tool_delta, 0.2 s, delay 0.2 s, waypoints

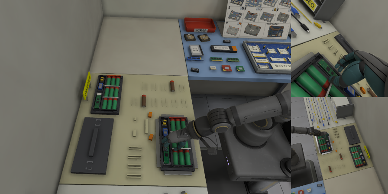R 122 711 355, -14 99 0, -99 -14 0, 24, tips 16 20 105, 20 57 105, 6 56 106. Base. Camera 1558, 3 76 64, 100 -4 0

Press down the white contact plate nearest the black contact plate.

R501501503500500499499t498501499i500500500m500500500 B501500501
